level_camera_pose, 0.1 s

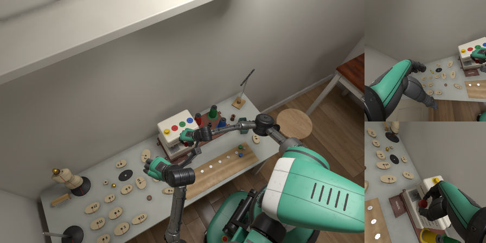R -22 1249 538, 0 100 1, -91 0 42, 11, tips 15 29 124, 16 64 125, 6 45 63, -10 42 56, -22 41 51. L -101 890 270, 0 100 0, 79 0 -61, 96, tips 15 12 123, 21 -106 124, 4 -106 125, -13 -107 122, -28 -104 102. Base. Camera 1507, -3 88 48, 100 4 0
R494812385500600501409500542011t500500500i500500500m500500500r500500500l500500500 L475723317500600500579500439096t500500500i500500500m500500500r500500500l500500500 B500500500

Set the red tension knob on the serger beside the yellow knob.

R488807395500600501409500543000t501512496i502488497m500500501l501500500 L475722317
